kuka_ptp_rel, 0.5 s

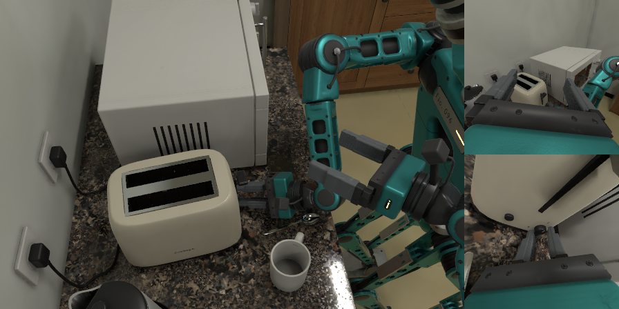R joints 105 -12 -127 91 -132 93 78, 533 15 948, 87 -33 -36, 8 -62 78, 27. L joints 58 61 -10 136 -101 59 13, 401 160 1278, 74 -67 -7, -66 -70 -26, 94. Torso joints 170. Camera 571 535 1806, -2 -60 -80, -99 9 -4

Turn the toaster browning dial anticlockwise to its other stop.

R: PTP_REL {A1 0.92, A2 -0.14, A3 1.12, A4 1.36, A5 0.89, A6 1.25, A7 0.17}
R: GRIP(28.8)
L: PTP_REL {A1 -0.19, A2 0.09, A3 0.17, A4 -0.02, A5 0.11, A6 -0.09, A7 -0.11}
